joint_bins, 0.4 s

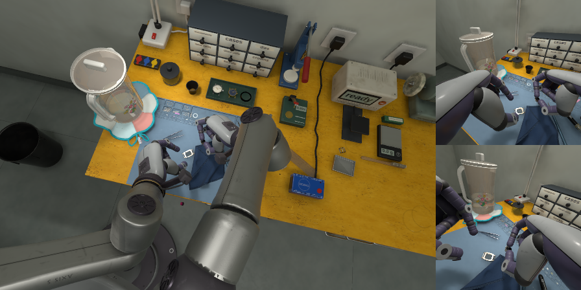R joints 16 37 69 27 62 -52, 554 -314 67, -23 37 -90, 86 51 0, 0, tips 17 39 114, 24 60 113, 5 32 79, -11 28 70. L joints -61 58 84 -62 60 154, 485 -261 112, 31 -38 -87, -69 -72 7, 11, tips 17 -28 137, 24 -74 138, 6 -37 98, -11 -31 88. Camera 355 -356 698, 30 -1 -95, 19 -98 7

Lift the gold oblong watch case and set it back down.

128 128 128 128 128 128 1 128 128 128 128 128 128 128 128 128 128 128 128 134 143 128 115 119 146 25 128 128 128 128 128 128 128 128 128 128 128 128
